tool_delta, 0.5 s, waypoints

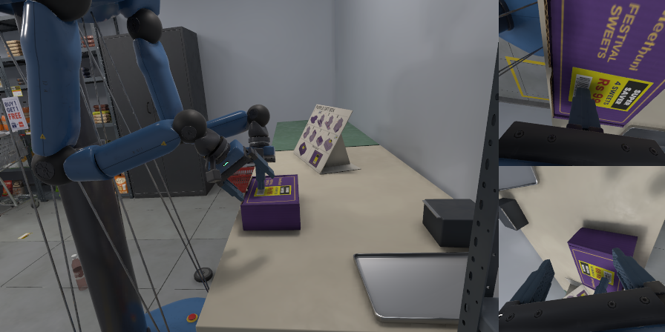R -11 255 698, 59 77 26, -81 58 12, 94. L 7 320 855, -5 94 -34, 99 0 -15, 0. Base. Camera 1222, -3 28 96, 100 9 0

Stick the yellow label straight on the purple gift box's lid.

R500500500 L570503433472500510558 B500500500
